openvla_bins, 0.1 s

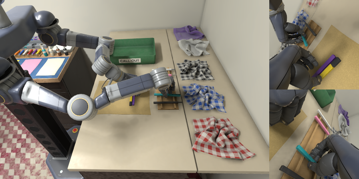R 157 23 842, 34 68 65, 4 -70 71, 5, tips 16 36 125, 22 56 126, 4 56 125, -12 51 122, -28 52 109. L -6 20 863, 11 49 87, -98 -6 16, 24, tips 15 -27 124, 21 -66 126, 4 -66 125, -13 -67 121, -28 -68 109. Base. Camera 641, -7 -72 -70

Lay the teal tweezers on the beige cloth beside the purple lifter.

128 125 126 128 128 128 0 128 128 128 128 128 128 128 128 128 128 128 128 128 128 128 128 124 126 128 128 128 64 128 128 128 128 128 128 128 128 128 128 128 128 128 128 128 128 128 128
